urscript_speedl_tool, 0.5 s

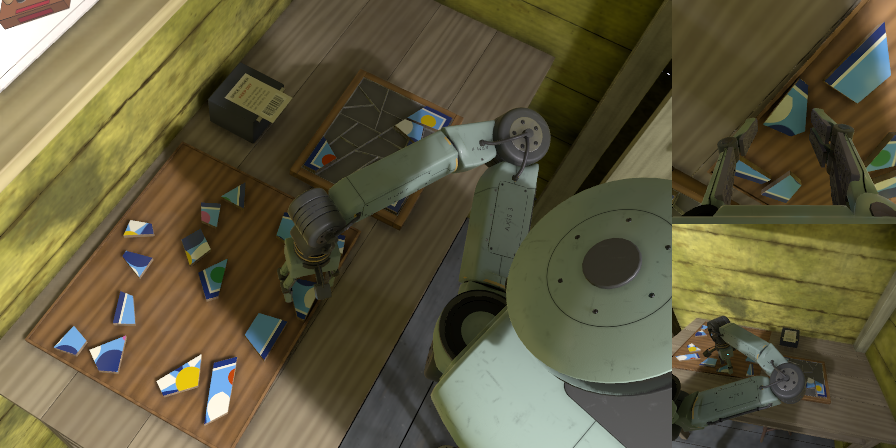R 55 1221 550, 0 100 0, -97 0 -25, 67. Base. Camera 1267, 8 87 48, 100 -9 0

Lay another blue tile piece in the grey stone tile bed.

speedl(in_tool([0.000, 0.000, 0.008, 0.00, 0.00, 0.00]), a=5)
rq_move(113)
set_base([0.000, 0.000, 0.000])
